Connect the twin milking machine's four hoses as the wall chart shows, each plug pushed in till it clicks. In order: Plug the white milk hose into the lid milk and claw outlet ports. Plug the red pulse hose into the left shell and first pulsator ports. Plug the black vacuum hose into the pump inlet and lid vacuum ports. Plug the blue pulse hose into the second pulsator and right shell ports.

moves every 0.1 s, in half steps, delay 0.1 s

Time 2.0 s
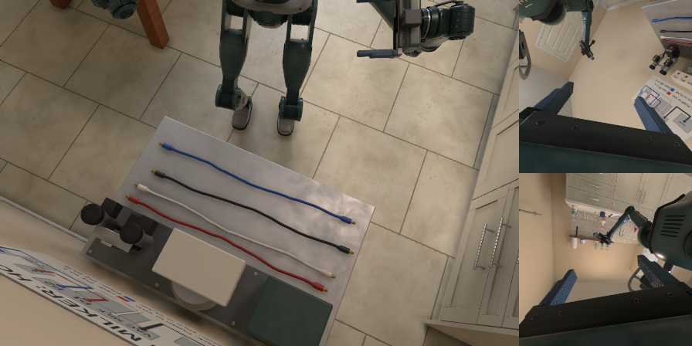C571 R435668426598506479517539591110e386731474 L555666396400507499503538407110e617725437

hold
B502501499
B506505497
B511511493
B517516489
B523521486
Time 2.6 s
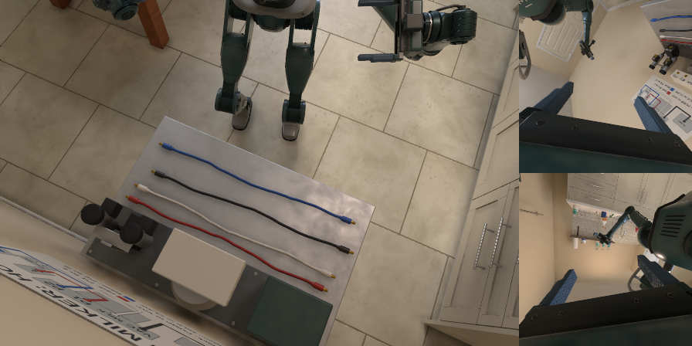C571 R436668424597506478518539590110e388731473 L556666392400507501502538407110e618725434

B528525483
B531528481
B535531479
B538534477
B540535476
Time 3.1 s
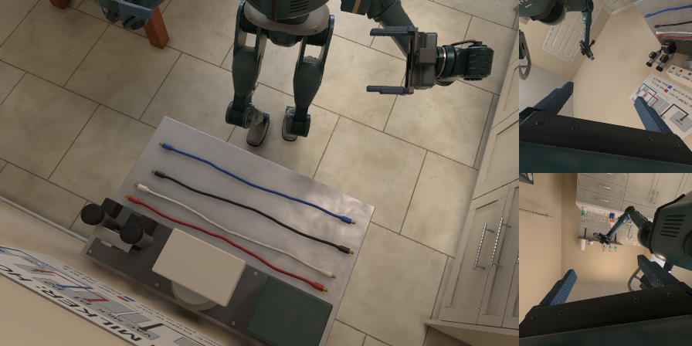C571 R443668411596506472524539589110e397731463 L560666370401507507496538407110e624725409

B542537475
B542537475
B541537475
B540535475
B538533477
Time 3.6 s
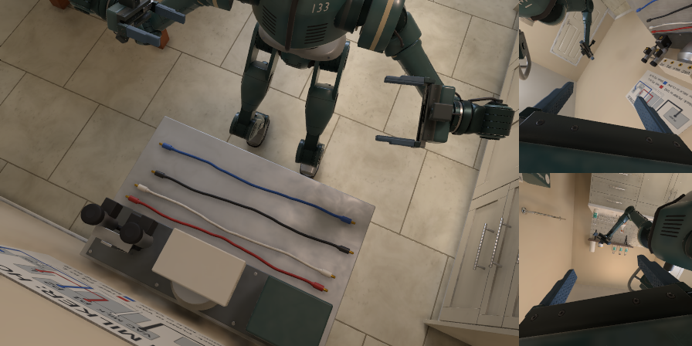C571 R450668392593506463532539586110e410731449 L563666341402507517487538408110e631725374

B534530479
B530528481
B526524484
B521519488
B516514490
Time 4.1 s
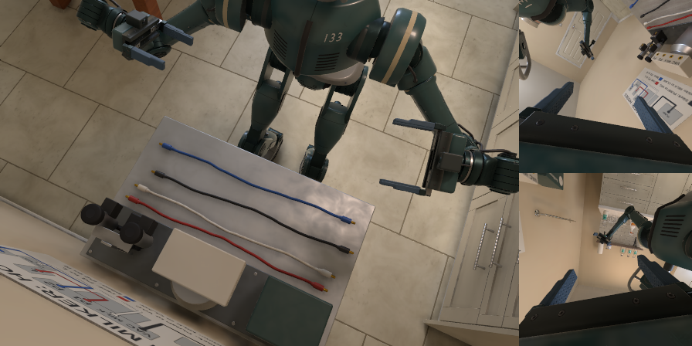C571 R455668377590506457538539584110e419731436 L564666318403507524481538409110e633725346

B510509493
hold
hold
hold
hold
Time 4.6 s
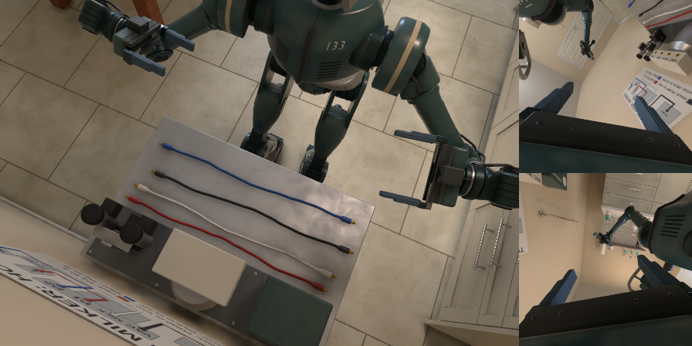C571 R455668374589506455539539583110e421731433 L563666314403507525479538410110e634725338

hold
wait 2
R497506493502500504500 L498506496498500496500
R492514484504502508496 L495514489496502492496
R484524474508504513500 L491524481493504485500
R479534463511504520495 L487536476492506480495
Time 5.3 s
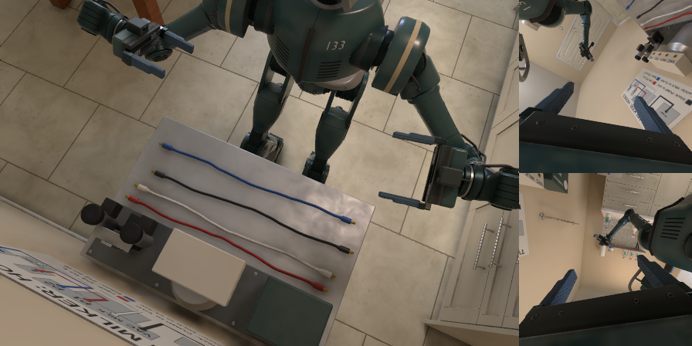C571 R455670373589509455539538584106e420730433 L563668313404510525480537409106e634724337

R475544453513506526500 L485544470490506473500
R469552446515506530495 L482552463486508468495
R464554443517508532500 L480556459485508465500
R464554440519508533496 L480556459485508465496
R464554440519508533500 L483556458484508467500
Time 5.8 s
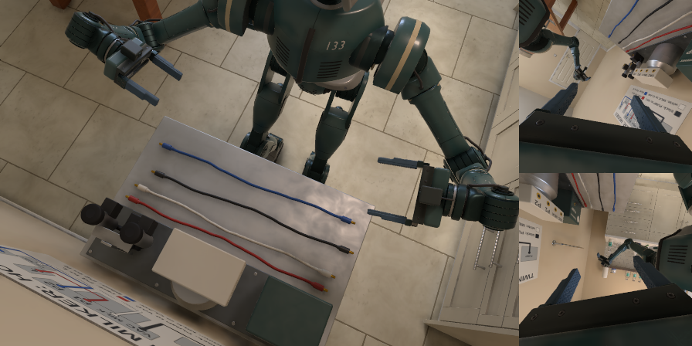C571 R447681360581535453534536587096e415722431 L559680305411536529482532407096e632716331

R464554443517508532495 L484554460484508467495e486462475
R466554447517508532500e491464479 L485554462485508465500e495452479
R467554453517508532496e489464480 L487554464485508465496e495450482
R470552462517508532500e494470481 L489554468484508467500e492460484
R475552470516508533495e494476484 L492554473484508467495e488466486
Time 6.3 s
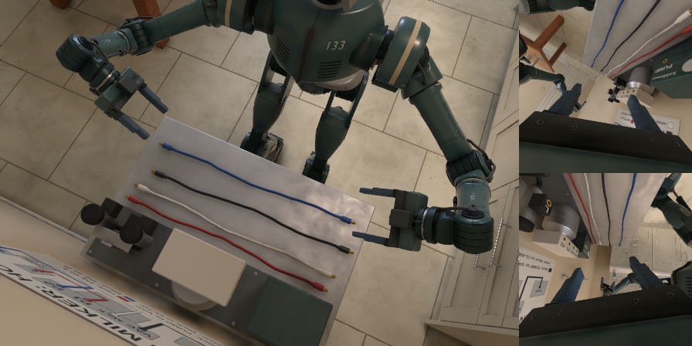C571 R438696346564564457530530590083e412712424 L554694294430565529482524405083e628706325

R479552478516508533500e496478488 L493554478484508467500e486472485
R480550486517508532495e496480492 L495552482484506467495e486476488
R481550489517508532500e497482490 L496550485484508467500e485474487
R481550489519508533496e498480489 L497550483485508465496e483472486
R481550489519506533500e498478489 L498550482485508465500e480476486
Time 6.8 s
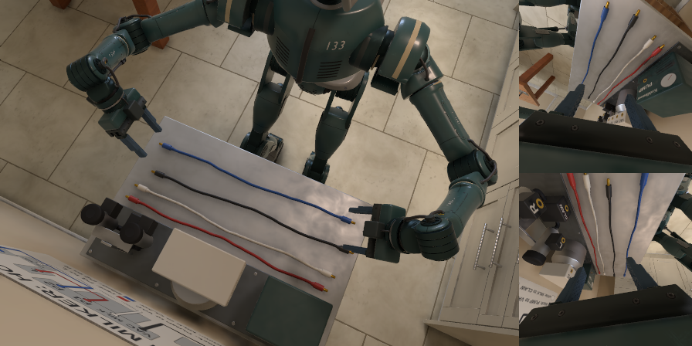C571 R432709340539585466529524593073e411707421 L553708289455586523481516403073e624698321

R481550489517506532495e499478487 L498550482484508467495e480476486
R481550489517508532500e503486482 L497550483484508467500e478480487
R483548490517508532495e503488478 L497548483484508467495e474478489
R481548489517506532500e506492475 L498550482485508465500e470478486
R480546491517506532496e507490473 L498548482485508465496e469478485
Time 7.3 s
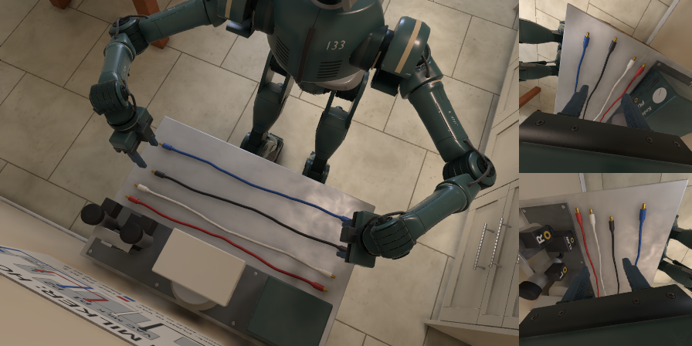C571 R427723338510597480529516594059e412702416 L552722284486598512477509403059e618692318

R481546492517506532500e507488473 L497546480484510467500e466480486
R483544490517508532495e509482467 L497546480484510467495e463482486
R481546489519508533500e511482464 L498546482484508467500e459490486
R481544489519506533496e513484465 L498544482486508468496e456498486
R481544492517506532500e517496463 L497544480486508468500e450494491
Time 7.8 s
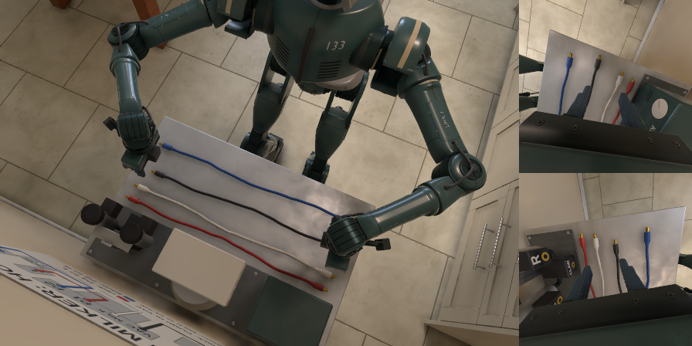C571 R421736335478597499532509594046e414698406 L551735279520598497471503404046e606688314

R481544492517506532495e519496459 L495544482485508465495e448492490
R483544490517506532500e522490455 L495544482485508465500e445498491
R483542490517506532495e525490454 L497542480484508467495e445510495
R484542491517506532500e530494450 L497542480484510467500
R483540493515506530496e533498450 L497540483486510468496
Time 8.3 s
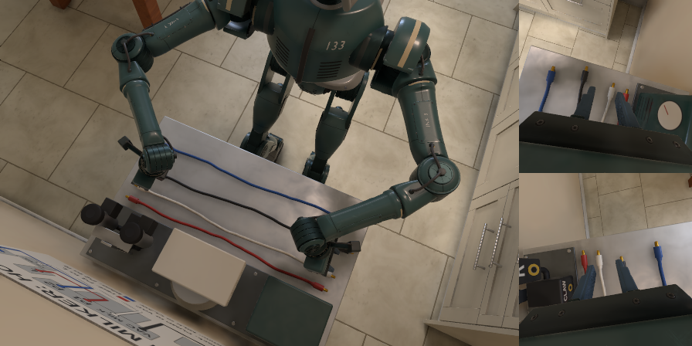C571 R417746333454587514535503594036e419696397 L550746274545588484465501406036e594687313

R486534492515506528500e534504455 L496536485488508472500
R487528494513504524500 L496528488489506478500
R492522494508504516500 L497520490493504483500
R495514497505502511500 L497514493494504488500
R498506499
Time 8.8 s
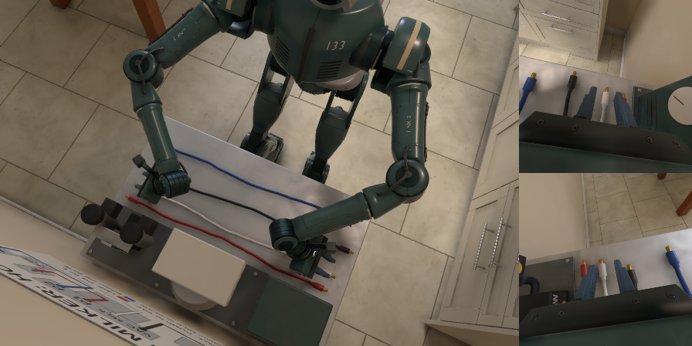C571 R413755331436571528540500592032e428698385 L550754270564571471459500409032e581693313

hold
L500500500500500500500
hold
R498502499 L500502500
R495508497500502500500 L501510498500498500500
R492518494500506500500 L501522496500496500500
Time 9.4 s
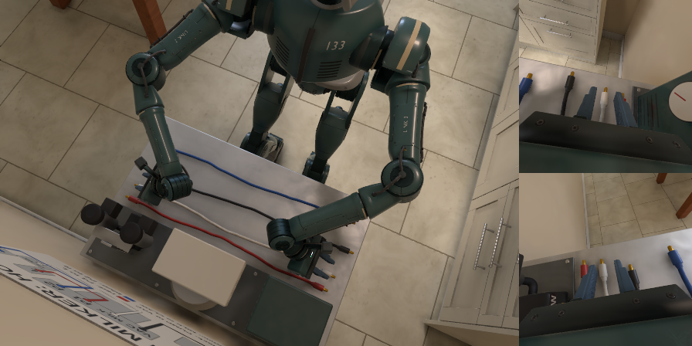C571 R412755331435570528540500592032e428699385 L550755270565570470458500409032e580693313

R489528492501508498500 L500538493502496501500
R489536492501506498500 L501546491502496501500
R492538494500504500500 L502542494
R497534498 L500536497
R500524500 L500526500
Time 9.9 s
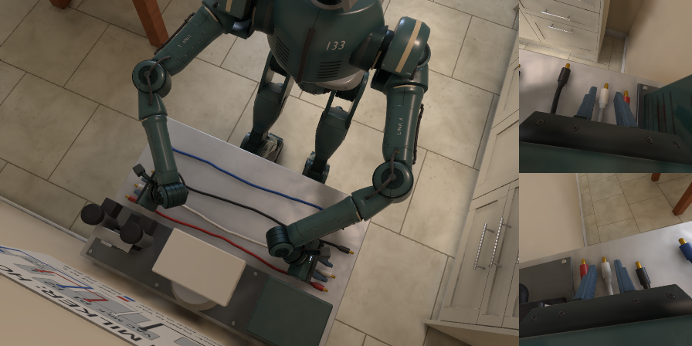C571 R410762329437571532545500589032e431702382 L550764268565571473461500408032e577698314

R500514500 L500514500
hold
L500502500
hold
hold
R503504500501500498468 L500502500500500500468
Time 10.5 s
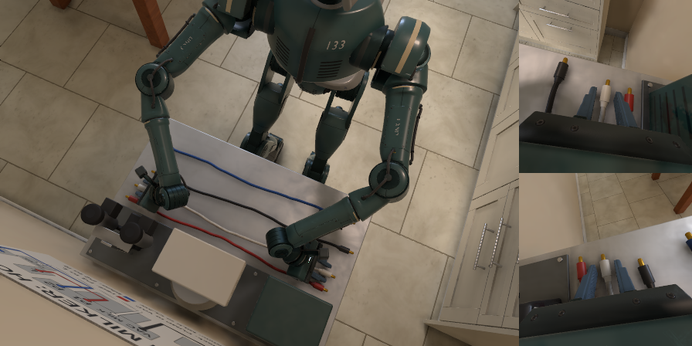C571 R410765329436570532545501589032e432704382 L550768268565571472461500408032e576700315

hold
hold
R504504498
hold
hold
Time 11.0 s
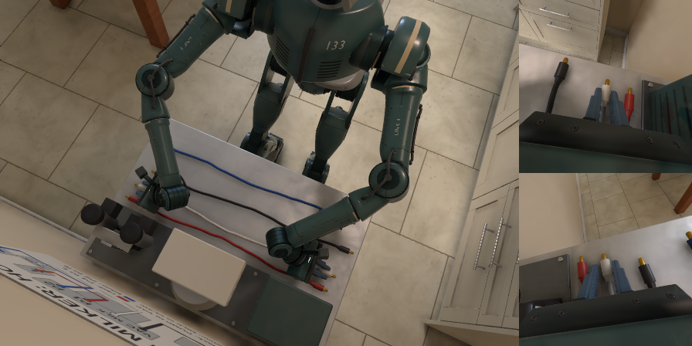C571 R410765328436570531545501589021e433704382 L550768269565570472461500408015e576700315

hold
hold
R500494503501498498500 L498494499
R500484503501496498500 L498482499500504500500
R500464500500490500500 L497464500500510500500
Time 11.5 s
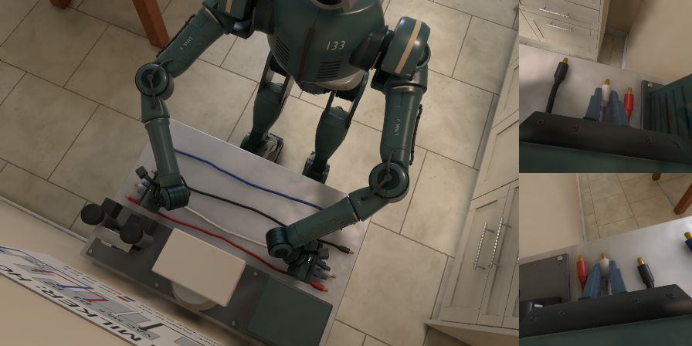C571 R410765329436570531544500590015e432704382 L550767268565571472460500408015e576700315

R501450498500486500500 L496450502500514500500
R501438498500480500500 L492440504500518500500
R500434500500476500500 L487434505500524500500
R501432498500470500500 L481430509500530500500
R501430498500466500500 L478430511500534500500
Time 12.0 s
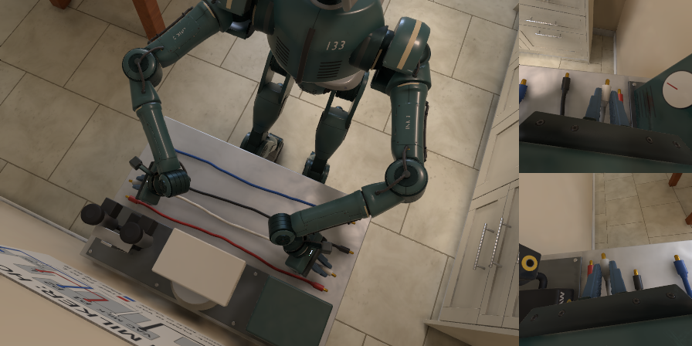C571 R411748328431570518525500597015e424694388 L547750270558571459442500418015e584689313

R504436498500464500500 L475434512501534498500
R504442498500464500500 L470438511501536498500
R505456496500464500500 L465444512500536500500
R503468495500462500500 L461450514500536500500
R503484495501462498500 L457456516500536500500
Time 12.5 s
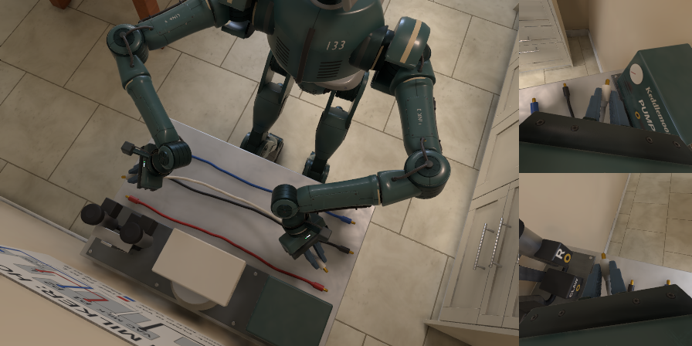C571 R412735328429570496495500600015e419686396 L539736273544571444421500439015e588680313

R503494495500462497500 L453462518500536500500
R506498495498464499500 L450464519500536500500
R506500495498464499500 L447464519500536500500
R506500495500462500500 L449464520500536500500
R506500495500462500500 L449464520500536500500
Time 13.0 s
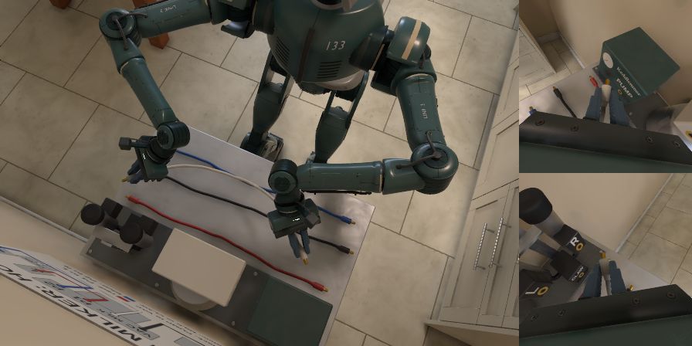C571 R413734326436571470458500591015e413684408 L525725278521570432404500471015e588672314

R508500496498462499500 L449466520500536500500
R506502495498464499500 L447468519502536501500
R506510492500464500500 L443472518502538501500
R505520489500464500500 L440478516500538500500
R505532486498462499500 L436488514500536500500
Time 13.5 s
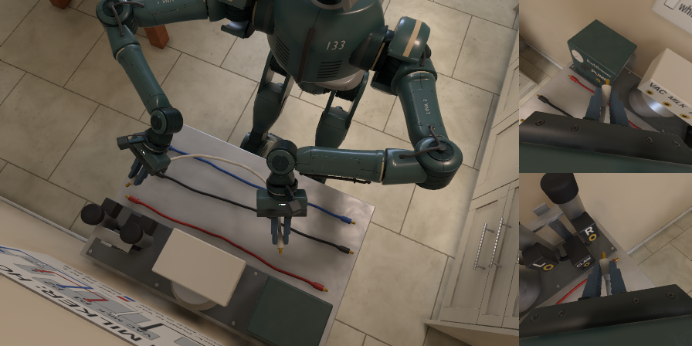C571 R414735324447571452433500574015e410685416 L512717283499571429400500501015e587668315

R503540485498462499500 L435494513499536502500
R503546485498464499500 L433498512499536502500
R504546483500466500500 L433500512500534500500
R502542484500472500500 L441500510502528501500
R502534487498478499500 L454500509502522501500
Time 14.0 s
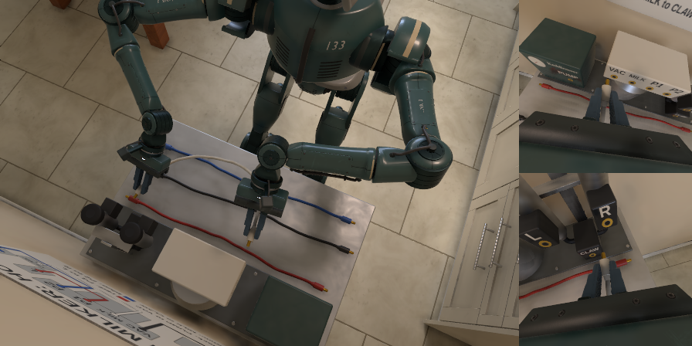C571 R415746320465570438413500548015e409689423 L495716286477571433405500532015e583669315

R501522491500486500500 L471500506500514500500
R501512496500494500500 L483500503
L493500500500502500500
hold
hold
